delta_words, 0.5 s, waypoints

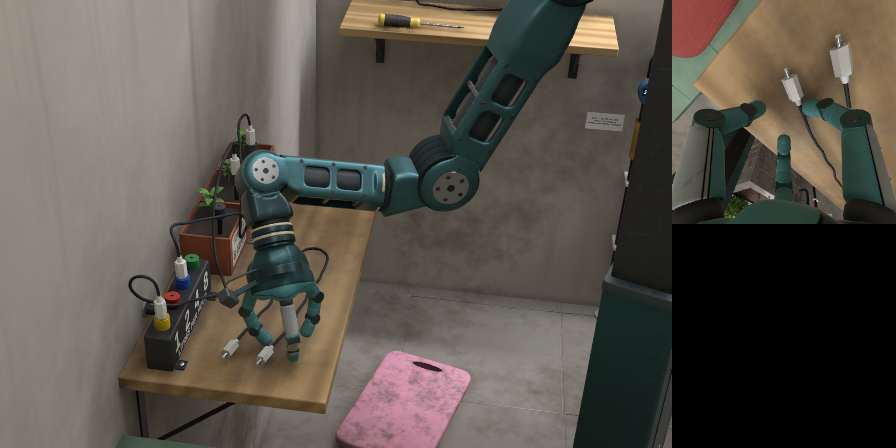R -54 932 1173, 10 99 -3, -22 5 97, 50, tips 0 -33 152, 29 17 152, -29 17 152. Base. Camera 955, 1 53 85, 100 -2 0

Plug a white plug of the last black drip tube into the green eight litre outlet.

R left 21 up 26 tipaway 1 cw 1 tipleft 1 close 15t500508500i493496500m507496500 B500500500
